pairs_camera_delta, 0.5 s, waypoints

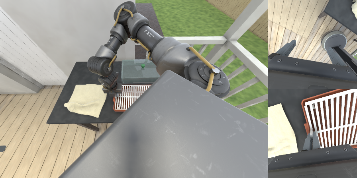R -128 42 628, -1 47 88, 100 1 0, 5. L -575 246 336, 0 53 85, 96 -23 15, 110. Base. Camera 616, 0 -54 -84

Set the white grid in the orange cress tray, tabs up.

R: position x=+0 y=+4 z=+13 rotation rx=-4.7 ry=+0.3 rz=-0.3 grip=-5 | L: position x=+0 y=+0 z=+0 | base forward=+0 left=+0 turn_left=+0.0
